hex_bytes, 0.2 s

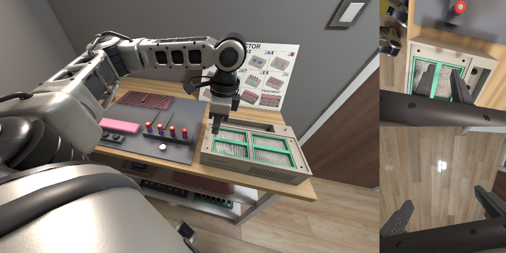R 598 133 -89, -1 100 0, -4 0 100, 110. L 83 282 294, 1 100 1, 24 -1 97, 29. Base. Head 37 44. Camera 1223, 0 69 72, 100 0 0

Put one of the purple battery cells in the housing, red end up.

800800800800800800000A8081781B800800800BD3800800800800800
